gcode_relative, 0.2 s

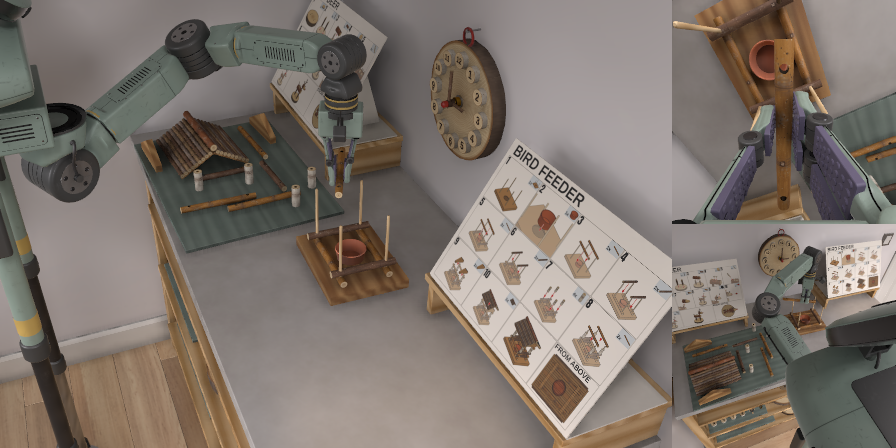R 740 -172 210, -1 0 -100, -91 42 1, 14. Base. Camera 233 -1357 982, 32 76 -57, 92 -38 1

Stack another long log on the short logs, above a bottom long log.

G91 G1 X20.8 Y-23.6 Z-2.3 A0.0 B0.0 C8.0 S8.5
